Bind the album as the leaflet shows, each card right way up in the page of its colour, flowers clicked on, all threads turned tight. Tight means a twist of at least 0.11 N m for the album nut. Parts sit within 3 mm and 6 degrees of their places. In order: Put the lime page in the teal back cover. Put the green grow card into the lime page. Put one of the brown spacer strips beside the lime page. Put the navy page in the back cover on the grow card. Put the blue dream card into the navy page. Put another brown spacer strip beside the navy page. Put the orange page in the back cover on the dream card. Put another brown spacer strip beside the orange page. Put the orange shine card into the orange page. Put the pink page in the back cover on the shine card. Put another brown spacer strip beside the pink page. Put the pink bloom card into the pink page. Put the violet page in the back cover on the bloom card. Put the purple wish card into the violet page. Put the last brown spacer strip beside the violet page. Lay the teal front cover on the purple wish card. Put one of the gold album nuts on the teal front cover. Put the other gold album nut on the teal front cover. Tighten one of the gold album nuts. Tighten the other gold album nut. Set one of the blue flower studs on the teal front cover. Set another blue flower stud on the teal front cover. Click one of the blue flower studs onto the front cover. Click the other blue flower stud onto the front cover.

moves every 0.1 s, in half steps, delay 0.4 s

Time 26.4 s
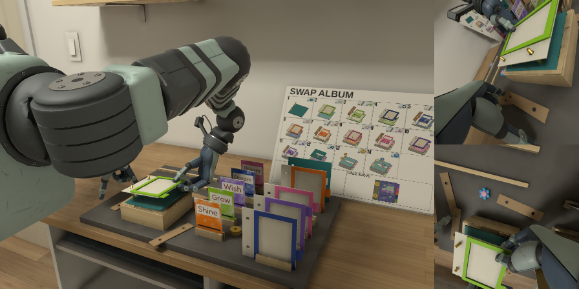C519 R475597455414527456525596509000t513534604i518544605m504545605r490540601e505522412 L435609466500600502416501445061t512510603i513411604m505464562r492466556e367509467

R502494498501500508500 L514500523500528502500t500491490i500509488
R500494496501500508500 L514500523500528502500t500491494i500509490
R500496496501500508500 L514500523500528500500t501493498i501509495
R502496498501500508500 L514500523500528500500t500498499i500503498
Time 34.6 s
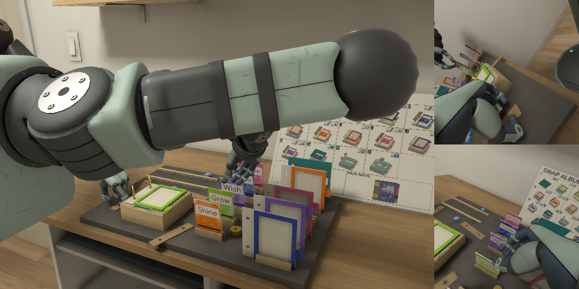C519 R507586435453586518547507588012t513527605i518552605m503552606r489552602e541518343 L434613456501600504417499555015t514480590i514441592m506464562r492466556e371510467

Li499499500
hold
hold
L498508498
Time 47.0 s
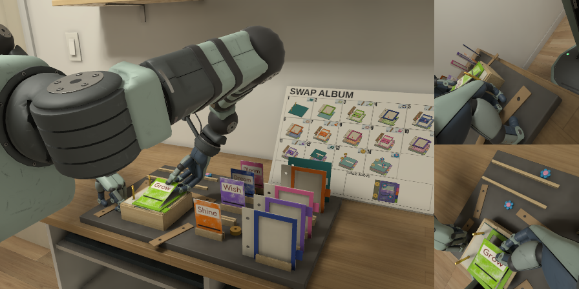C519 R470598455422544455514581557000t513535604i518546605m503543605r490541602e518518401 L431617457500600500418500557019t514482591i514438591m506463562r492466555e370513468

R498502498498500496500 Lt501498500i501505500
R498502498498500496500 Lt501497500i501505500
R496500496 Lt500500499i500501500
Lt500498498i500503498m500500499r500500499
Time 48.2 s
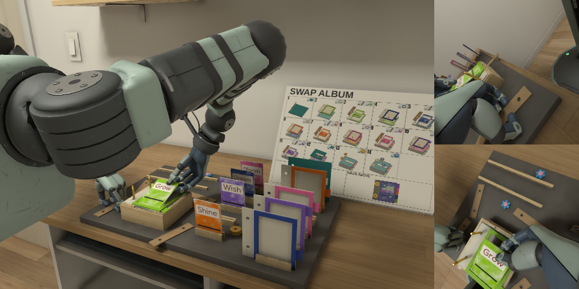C519 R471597454424548457519581556000t513535604i518546605m503544605r490541602e518517401 L431617457500600500418500557009t514477591i515446592m506463559r492466552e370513468

L506442496500498500500
L518422495498496500500r500499499
L533412493496492502500
R498500496 L545412491496490504500
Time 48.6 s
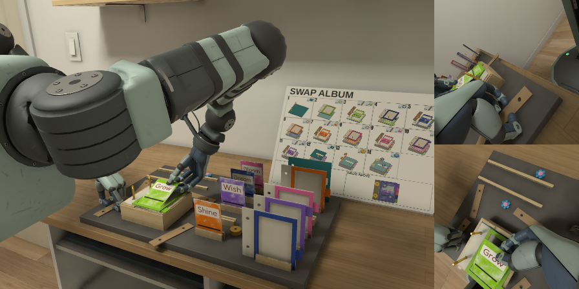C519 R471598455424548457519581556000t513536604i518546605m503544605r490541602e518517401 L431616457500600500418500557009t514477591i515447592m506463556r492466550e370512468

L563428489494490504500
L575452486494490504500
L563494489496492502500
L541528491498494502500
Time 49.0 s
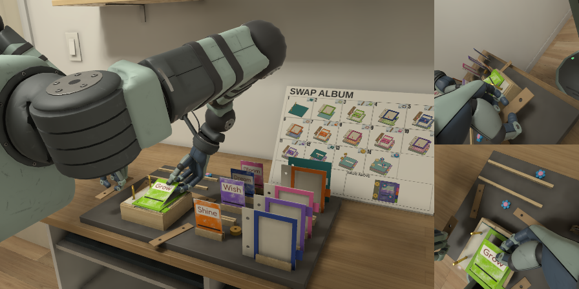C519 R471597454424548457519581556000t513536604i518546605m503544605r490541602e518516401 L435601456499600499416500554009t514477591i515447592m506463554r492465549e368501464

L518526495498496500500e521530512
L504508498
hold
hold
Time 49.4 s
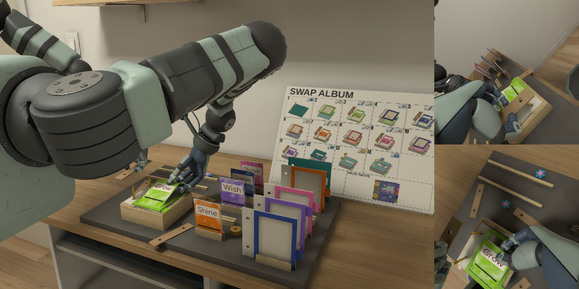C519 R471598454424548457519581556000t513536604i518546605m503544605r490541602e518517401 L449591454497600495412499547009t514477591i515447592m506463554r492465549e376497462

Rt499508497i499494498 L498502498498500502500
Rt500503499i500498499m500499500r500499500 L498504498496498506500
Rt500499500i500501500m500501500r500501500 L498504498496498506500
L500504496498500504500
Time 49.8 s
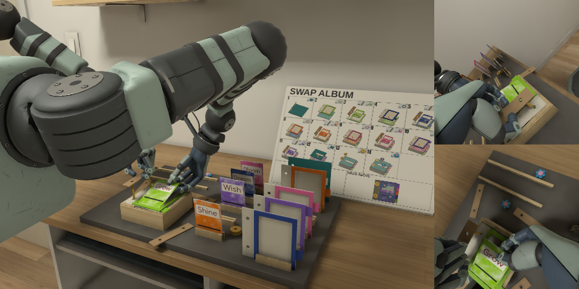C519 R471598454424548457519581556000t513536604i518546605m503544605r490541602e518517401 L452595453497600494411500546009t514477591i515447592m506463554r492465549e379501463

Rt500499500i500501500m500501500r500501500 L498508496498500504500
Rt500499500i500501500m500501500r500502500 L498510498
Rt500497500i500503500m500503500r500503500 L498512500
Rt500494500i500505500m500507500r500508500 L500510500
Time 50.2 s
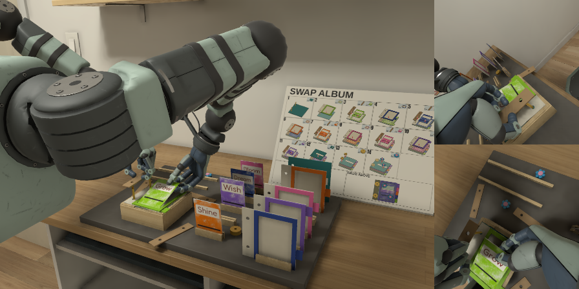C519 R471598454424548457519581556000t513535604i518547605m503544606r489542602e518517401 L452595453494599491411498545009t514477591i515447592m506463554r492465549e380501463

Rr500508500 L500506498
Rt499496500i500502500r500507500
Rm500504500r500507501
R500500502t500498500m501504500r500507501
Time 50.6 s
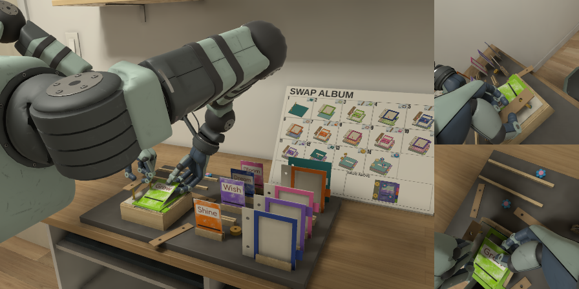C519 R471598454424548457519581556002t513533604i518549605m503546605r489544602e518517401 L451598453492599490411497545009t514477591i515447592m506463554r492465549e381503464

R505498512t500499500r500508502
R512496523
R516494529m500502501r499507502
R520486528m500500501
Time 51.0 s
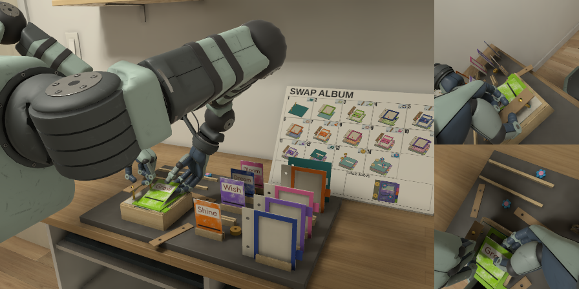C519 R471597454424548457519580556011t513528604i518553605m503550605r490548601e518516401 L452598453492599490411497545009t514477591i515447592m506463554r492465549e382503464

R532464502508500499500m500499500r499500500 L498498498
R546444472514502495500r500496499
R558442444523504494500
R566450429527506492500e571466391
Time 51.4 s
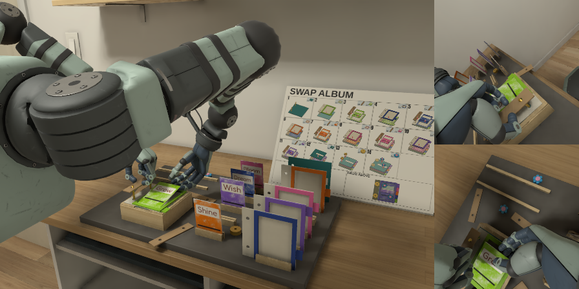C519 R473596459424548457519581556014t513527604i518553605m504554605r490555603e516517403 L452599453492599490411497545009t514477591i515447592m506463554r492465549e382503464

R570460421529506490500e568482379
R570470421529504490500
R570480419527504490500
R570486419527504490500
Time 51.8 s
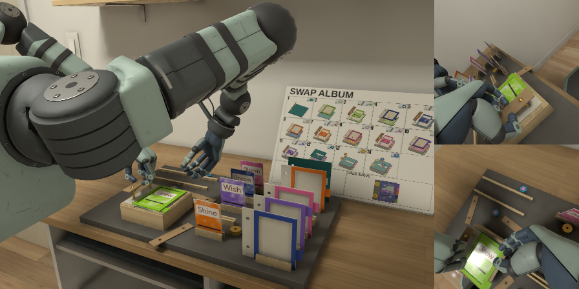C519 R483587455425555463522574564014t513527604i518553605m504553605r489554602e523509392 L451598453492599490411498545009t514477591i515447592m506463554r492465549e382503464

R572488419529504490500
R572490419529504490500
R573492417527504492500
R570494419527504492500
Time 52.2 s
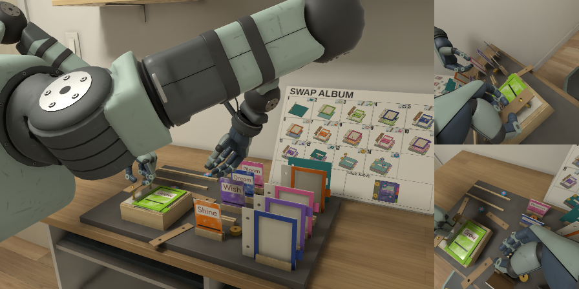C519 R499581438428567480530556577014t513527604i518553605m504553605r489553602e536507364 L452598453492599490411497545009t514477591i515447592m506463554r492465549e382503464

R570498421527504490500
R570506419527504490500e454636416
R572514419527506490500e443612429
R568520421527506492500e445568438
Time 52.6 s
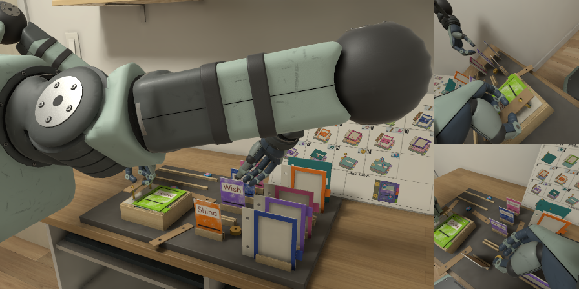C519 R516579420433574498537536586014t513527604i518553605m504553605r489553602e539520332 L452598453492599490411497545009t514477591i515447592m506463554r492465549e382503464

R547524437523504492500
R525524460519504491500
R509514483510502495500
hold
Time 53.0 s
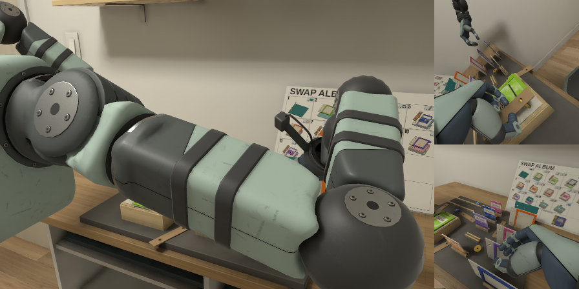C519 R532580404439577517542514590014t513527604i518553605m504553605r489553602e529549312 L452599453492599490411497545009t514477591i515447592m506463554r492465549e382503464

hold
hold
hold
hold
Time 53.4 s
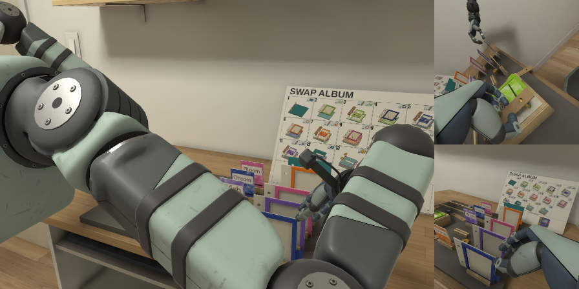C519 R539585395443577530545499590014t513527604i518553605m504553605r489553602e520557304 L452598453492599490411497545009t514477591i515447592m506463554r492465549e382503464

R496498500 L496498500
hold
hold
hold
L498512500
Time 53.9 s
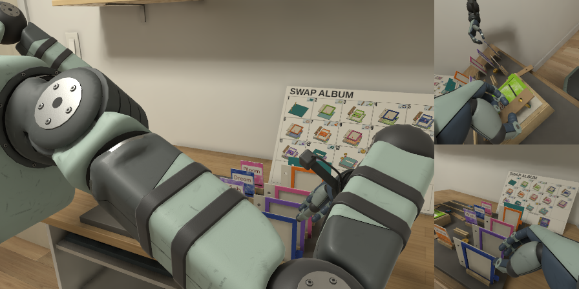C519 R539585395443577529544499590014t513527604i518553605m504553605r489553602e520557304 L452598453492599490411497545009t514477591i515447592m506463554r492465549e382503464

L498524500
L498528500500498500500
L498526500
L498516498
R496496500
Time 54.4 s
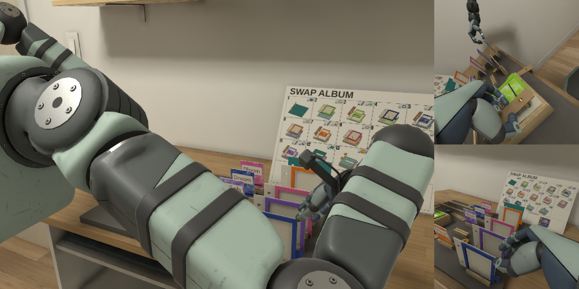C519 R539585395443577529544499590014t513527604i518553605m504553605r489553602e520557304 L452599453492599490411497545009t514477591i515447592m506463554r492465549e382504464

hold
hold
R488514505502500502500 Lt500497499i500503499r500499499
R477528510 Lt500499500i500501500r500499500
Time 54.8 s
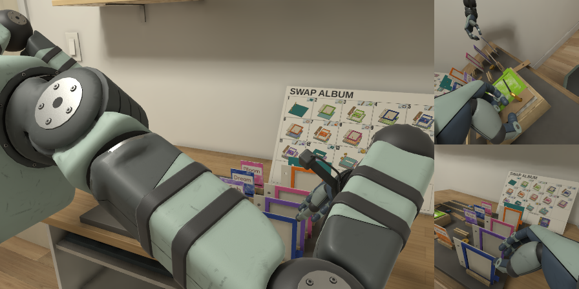C519 R539585395443577529544499590014t513527604i518553605m504553605r489553602e520557304 L452605453492599490410497544009t514477591i515447592m506463554r492465549e384507465

R475530510 Lt500501500i500499500r500501500
R477526508 Lr500501501
R484514505 Lt500502500i500498500
Lt500504500i500495500m500500503r500500503
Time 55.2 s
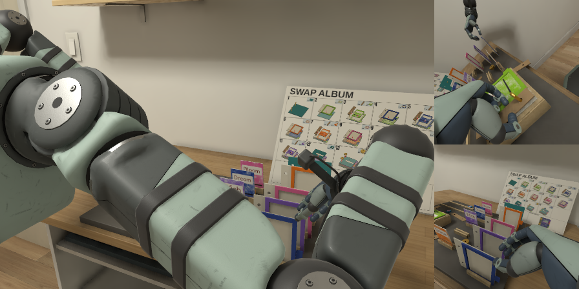C519 R538586395442576529544499590014t513527604i518553605m504553605r489553602e520557304 L452605453492599490410497544009t514477591i515447592m506463554r492465548e384507465

Lt499506500i499493500m500500505r500501504
Lt499504500i499494500m500500505r500501505
Lm500500505
L496496500r500500502
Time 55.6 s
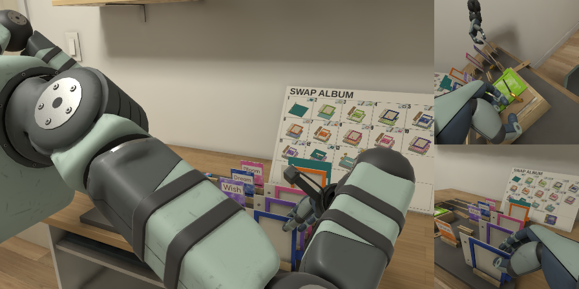C519 R534592397442576530544499590014t513527604i518553605m504553605r489553602e518560303 L452605453492599490410497544011t514478591i515446592m506463554r492466549e384507465

L496484500r500500501
L498466500
L498444506r500500501
L493434517502496500500
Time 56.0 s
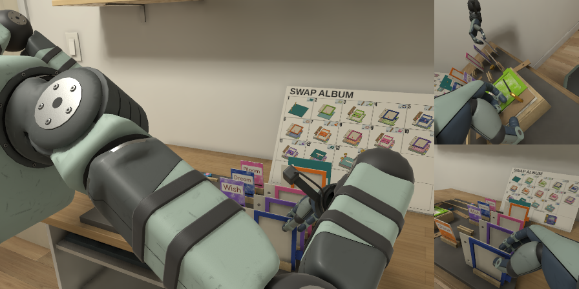C519 R534592397442576530544499590014t513527604i518553605m504553605r489553602e518560303 L452605453492599490410497544019t513483591i514439592m506463560r492467554e384507465

L484456545504488498500
L476490570506482494500
L474530580508480495500
L476558574508482497500e486548521
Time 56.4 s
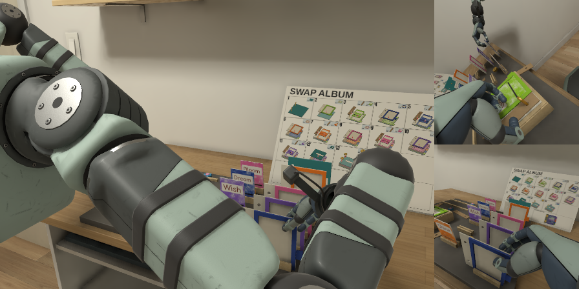C519 R534592397442576530544499590014t513527604i518553605m504553605r489553602e518560303 L452598454492599490410497544020t513483591i514438592m506463562r492467555e381503464

R498500500 L478570571508482497500
L479568567508480495500
L482562547508484497500
L488552525506488496500
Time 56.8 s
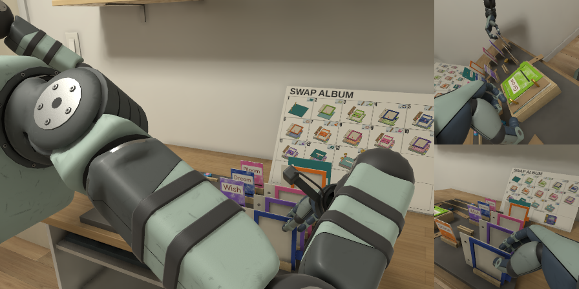C519 R534592397442576530544499590014t513527604i518553605m504553605r489553602e518560303 L448595467496600494406498533020t513483591i514438592m506463562r492467556e375502464

R498498498 L495530510
hold
L498498500502498500500
hold
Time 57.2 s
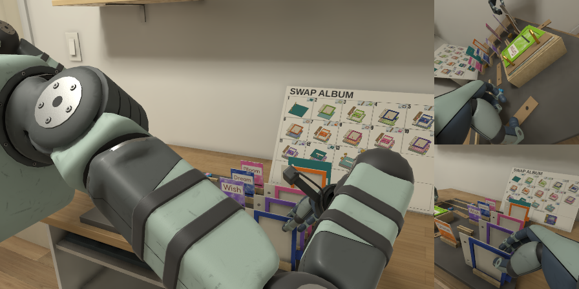C519 R534592398442576530544499590014t513527604i518553605m504553605r489553602e518559303 L444610481499600499402499520020t513483591i514438592m506463562r492467556e374513468

L498498500500500500500
hold
hold
Ri500498500m500499500r500498500 L500506498
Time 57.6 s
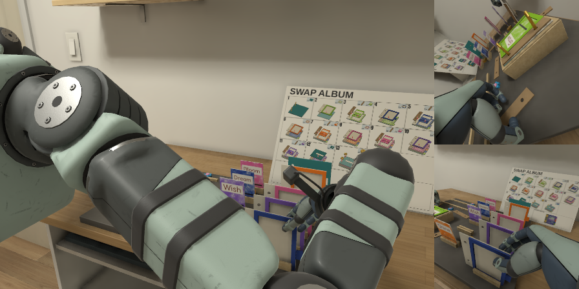C519 R534592397442576530544499590014t513527604i518553605m504553605r489553602e518559303 L444614483500600501401500517020t513483591i514438592m506463562r492467556e374516469

Rt500504500i500495500m500495500r500495500 L502514498
Ri500495500 L500514498
Rt500504500i500494500m500495500r500495500 L498512498
Rt500504500i500494500m500495500r500495500
